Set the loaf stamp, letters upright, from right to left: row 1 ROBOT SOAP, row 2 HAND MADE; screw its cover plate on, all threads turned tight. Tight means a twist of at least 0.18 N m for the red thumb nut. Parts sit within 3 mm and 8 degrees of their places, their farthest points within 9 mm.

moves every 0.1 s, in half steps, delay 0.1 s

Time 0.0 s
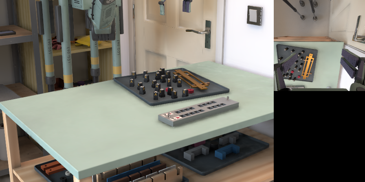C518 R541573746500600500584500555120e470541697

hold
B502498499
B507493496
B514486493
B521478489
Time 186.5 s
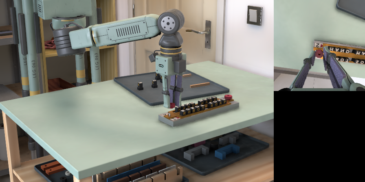C518 R525616578500600501570500571023e445575615

R497502493500488500500
hold
R500500500
hold
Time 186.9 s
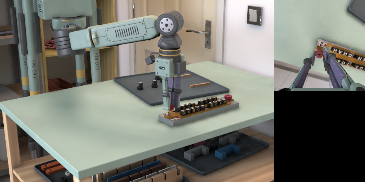C518 R525616576500600500560500580023e445575614

R500500500500498500500
R500502502500492500500
R497504503500486500500
R498506501500486500500
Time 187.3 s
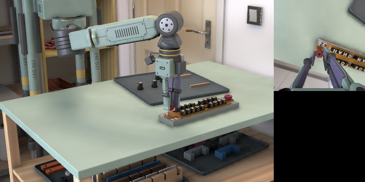C518 R525617577500600500557500582023e445575614

R498506501500492500500
R498510500
R500510500
R500512500
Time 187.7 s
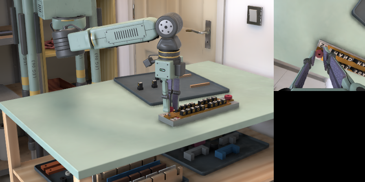C518 R524618577500600500553500585023e444576614

R500512500
R500510500
R500508500500504500500
R500504500500524500500
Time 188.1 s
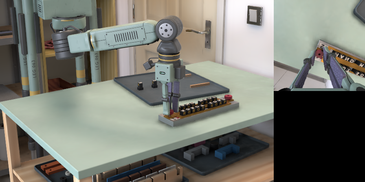C518 R524620577500600500553500585023e444577614

R500502500500552500500
R500502500500582500500
R500502500500602500500
R500502500500614500500
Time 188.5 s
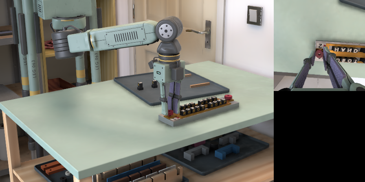C518 R524621577500600500584500555023e443577614

R500502500500616500500
R500500500500612500500
R500500500500616500500
R500500500500614500500
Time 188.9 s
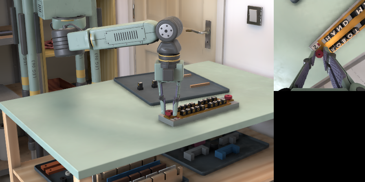C518 R524621577500600500597500475023e443575614

R500500500500616500500
R500500500502616500500
R500500500500614500500e500500500
R500500500500616500500
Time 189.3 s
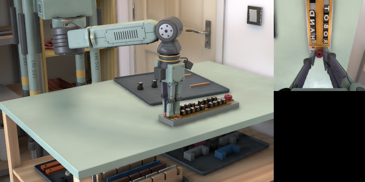C518 R524621577500600500548500412023e443574614

R500500500502616500500
R500500500500614500500
R500500500500614500500
R498500500502616500500
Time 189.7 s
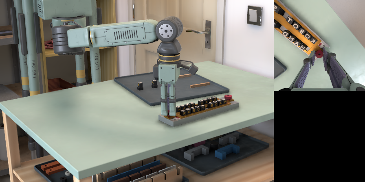C518 R524621577500600500467500406023e443573615

R500500500502614500500
R500500500500614500500
R500500500500616500500
R500500500502618500500
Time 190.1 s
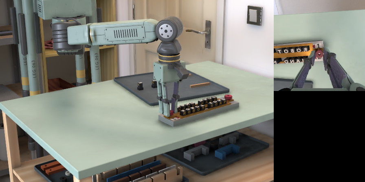C518 R524621577500600500408500460023e443571615

R500500500502616500500
R500500500500614500500
R500500500502614500500
R500500500502616500500
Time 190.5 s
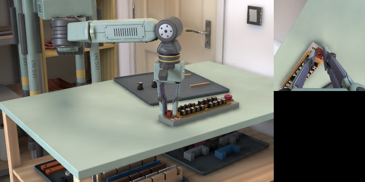C518 R524621577500600500414500550023e443568616

R500500500500614502500
R500500500500614502500
R500500500500610500500
R500500500500594500500
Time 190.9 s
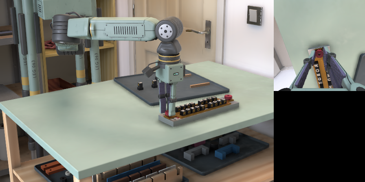C518 R524621577500600500478500598023e443565617

R500500500500570500500
R500500500500540500500
hold
hold
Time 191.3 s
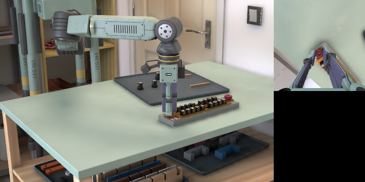C518 R524621577500600500511500599023e443563617

hold
R500500500500500500510
R500500500500500500505
hold
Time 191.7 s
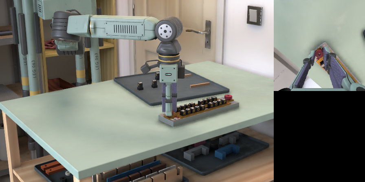C518 R524621577500600500511500599027e443563617

hold
R500496500500494500500
R500488500500480500500
R500486500500454500500
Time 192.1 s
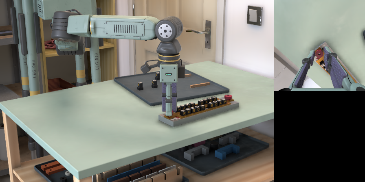C518 R524620577500600500505500600028e443563617

R500490500500420500500
R500496498500398500500
R500498498500390500500
R502500500500388500500
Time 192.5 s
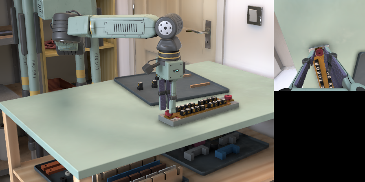C518 R524618577500600500451500587028e443564617

R500500502500386500500
R500500500500386500500
R500500500500386500500
R500500500500390500500
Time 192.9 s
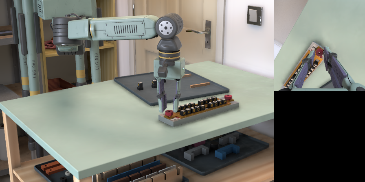C518 R524618577500600500401500515028e444568616

R500500500500388500500
R500500500500388500500
R500500500500386500500
R500500500500386498500
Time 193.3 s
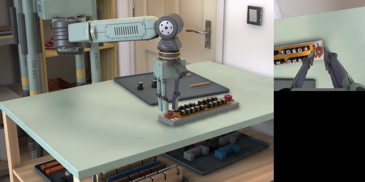C518 R524618577500600500415500447028e444569616

R500500500500390498500
R500502500500390500500
R500500500500390500500
R500500500500388500500
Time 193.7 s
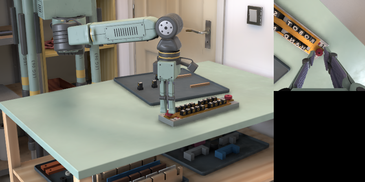C518 R524618577500600500479500402028e444571615

R500500500500386500500
R500500500500388500500
R500500500500390500500
R500500500500386500500
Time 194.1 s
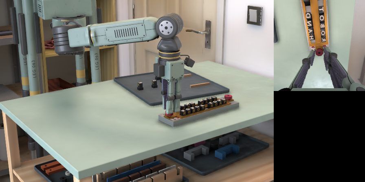C518 R524618577500600500565500424028e444573615

R500500500500388500500
R500500500500390500500
R500500500500386500500
R500504500500388500500
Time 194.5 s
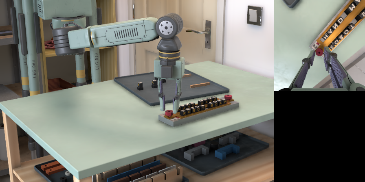C518 R524618577500600500599500484028e444574614

R500512500500388500500
R500514500500406500500
R500510500500436500500
R500504500500466500484
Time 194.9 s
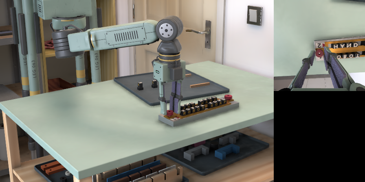C518 R524620577500600500584500554028e444576614

R500502500500486500500
hold
hold
hold
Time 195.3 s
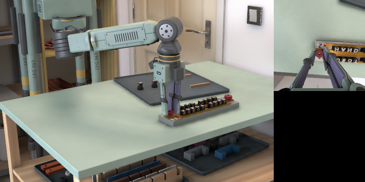C518 R524621577500600500578500562023e444577614

hold
hold
hold
R500500500500508500500
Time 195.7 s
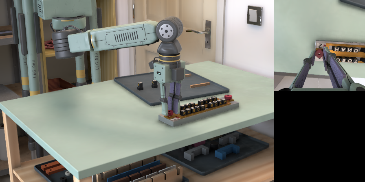C518 R524621577500600500579500562023e444577614

R500500500500520500500
R500500500500548500500
R500500500500582500500
R500500500500606500500e502502499
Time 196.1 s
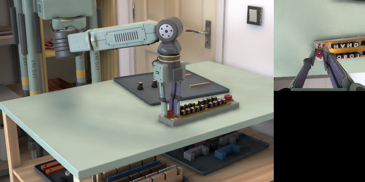C518 R524621577500600500591500541023e444576614

R500500500500612500500
R500500500500614500500
R500500500500612500500
R500500500500612500500
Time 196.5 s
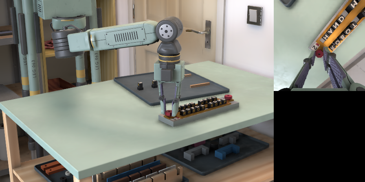C518 R524621577500600500593500463023e444576614

R500500500500614500500
R500500500500614500500
R500500500500612500500
R500500500500614500500
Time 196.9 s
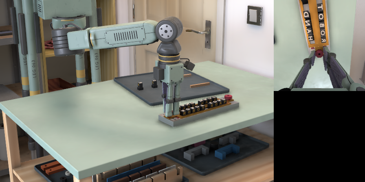C518 R524621577500600500536500407023e443575614

R500500500500614500500
R500500500500614502500
R500500500500612502500
R500500500500614500500
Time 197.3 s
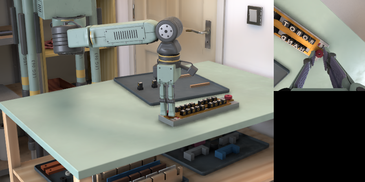C518 R524621577500600500457500410023e443573615

R500500500500616500500
R500500500500614500500
R500500498500612500500
R500500498500612500500
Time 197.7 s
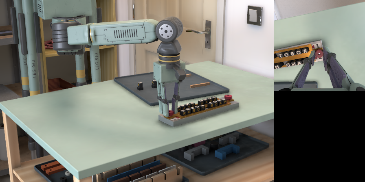C518 R524621577500600500405500470023e443571615

R500500498500616500500
R500500500500614500500e502496500
R500500500500616500500
R500500500500614500500
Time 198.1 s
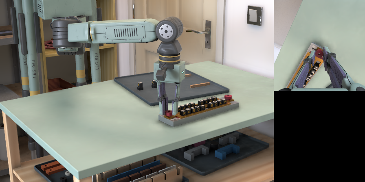C518 R524621577500600500413500550023e443569616

R500500498500614500500
R500500500500612500500
R500500500500612500500
R500500500500596502500
